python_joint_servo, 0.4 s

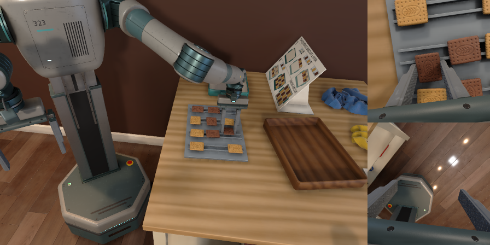R joints 86 40 -80 123 -88 98 -97, 495 -165 264, 0 0 -100, 0 -100 0, 128. L joints 85 8 121 105 111 74 30, 435 575 26, 19 -11 -97, -50 -86 0, 48. Torso joints 798. Base. Camera 1077 -31 774, -67 38 -64, 47 88 3
right.servo_j([1.509, 0.703, -1.395, 2.152, -1.538, 1.709, -1.694])
right.gripper.move(0.128)
left.servo_j([1.489, 0.137, 2.104, 1.831, 1.937, 1.286, 0.517])
left.gripper.move(0.048)
torso.move(0.798)
base.move(0.000, 0.000, 0.000)

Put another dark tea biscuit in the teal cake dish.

left.servo_j([1.516, 0.130, 2.087, 1.857, 1.918, 1.292, 0.537])
left.gripper.move(0.043)
